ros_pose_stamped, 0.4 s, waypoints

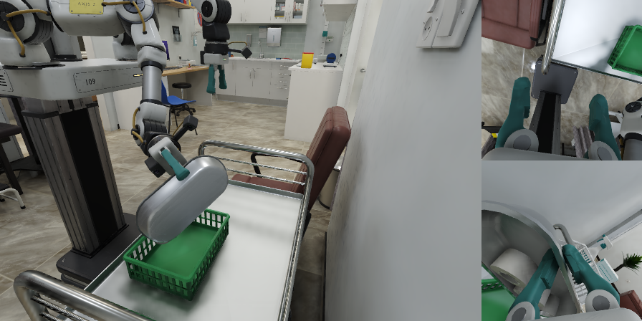R 561 -297 908, 81 -57 -12, -20 -47 86, 2. L 480 38 1018, 0 0 -100, 0 -100 0, 72. Camera 782 -628 1129, -28 85 -44, 94 33 3
right_pose: {position: {x: 0.5613, y: -0.2970, z: 0.9076}, orientation: {x: 0.732, y: 0.159, z: 0.447, w: 0.490}}
right_gripper: {position: 0.0019}
left_pose: {position: {x: 0.4801, y: 0.0377, z: 1.0178}, orientation: {x: -1.000, y: 0.000, z: 0.001, w: 0.001}}
left_gripper: {position: 0.0720}

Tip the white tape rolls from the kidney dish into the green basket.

right_pose: {position: {x: 0.5360, y: -0.2730, z: 0.9252}, orientation: {x: 0.531, y: 0.145, z: 0.534, w: 0.642}}
right_gripper: {position: 0.0000}
left_pose: {position: {x: 0.4800, y: 0.0375, z: 1.0177}, orientation: {x: -1.000, y: 0.000, z: 0.000, w: 0.001}}
